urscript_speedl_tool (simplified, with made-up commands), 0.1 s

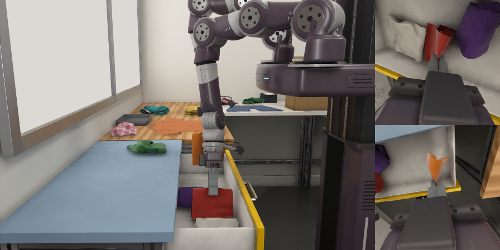R 80 282 1227, -2 100 0, 0 0 100, 3. L 76 393 929, -3 95 -31, -1 31 95, 6. Base. Camera 1136, 0 19 98, 100 1 0

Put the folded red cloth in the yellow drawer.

right: speedl(in_tool([0.000, 0.000, 0.000, 0.00, 0.00, 0.00]), a=5)
right: rq_move(255)
left: speedl(in_tool([-0.006, 0.041, 0.012, 0.13, 0.00, 0.01]), a=5)
left: rq_move(240)
set_base([0.000, 0.000, 0.00])
